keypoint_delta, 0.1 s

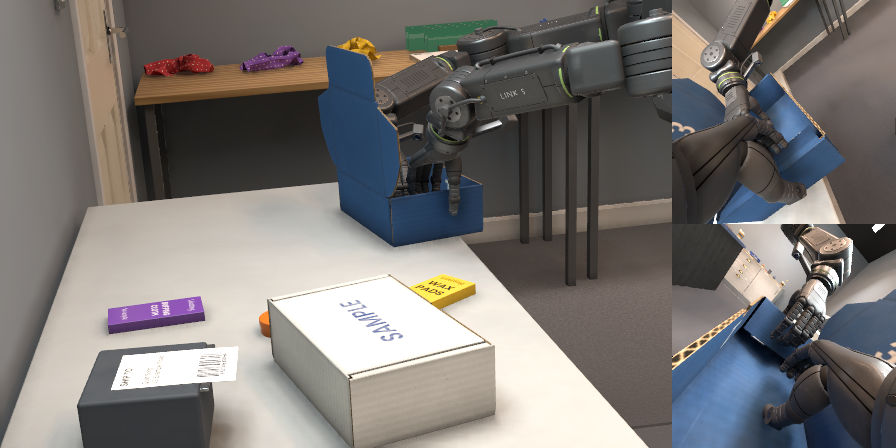R 74 446 1537, 4 94 -33, 14 -33 -93, 46, tips 14 11 104, 17 70 105, 3 70 105, -10 70 102, -23 72 91. L 138 419 1450, 1 100 -2, 36 -3 -93, 50, tips 13 -9 105, 17 -70 105, 3 -72 106, -10 -71 102, -23 -72 92. Base. Camera 1270, -2 29 96, 100 7 0

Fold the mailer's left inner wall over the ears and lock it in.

R500511502499507519504492479t508478498i500500500m500500500r500500500l500500500 L499505501499499503502499494t499499500i500500500m500502500r500500500l500500500 B500500500
